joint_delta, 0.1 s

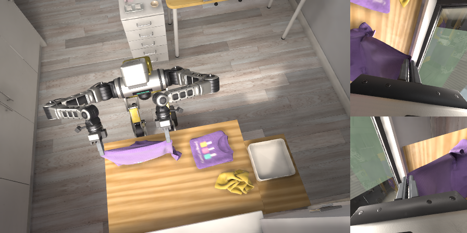R joints 134 57 -90 112 -92 91 -33, 457 -242 343, 71 -3 -70, -70 3 -71, 5. L joints 130 31 -86 103 -95 91 -19, 471 84 345, 72 -2 -69, 69 -3 72, 4. Torso joints 232. Base. Camera 848 79 1459, -40 5 -91, 22 97 -4

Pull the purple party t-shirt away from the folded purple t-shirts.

R485494466485484465493502 L476494480481482475488496 B500500500
